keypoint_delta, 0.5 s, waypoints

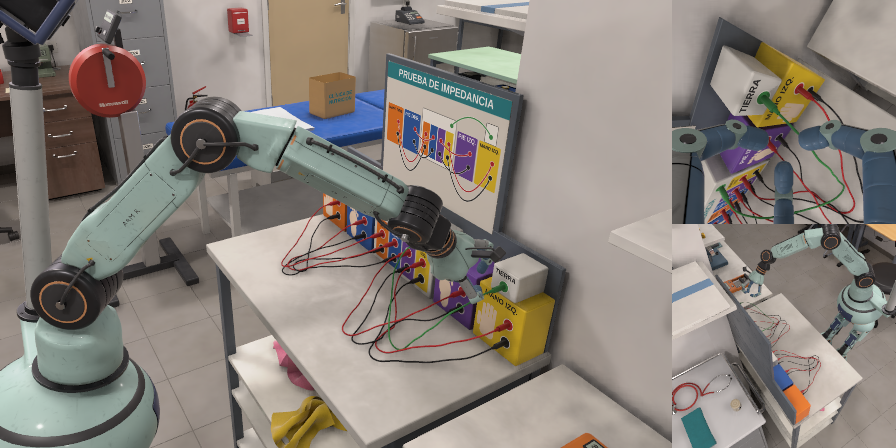R 271 611 931, 55 75 37, -65 66 -38, 31, tips 0 -24 132, 20 11 133, -20 11 132. Camera 1677, 0 47 88, 100 -1 0

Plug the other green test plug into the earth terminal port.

R413459458506504483494506486t500499500i502501500m498501500
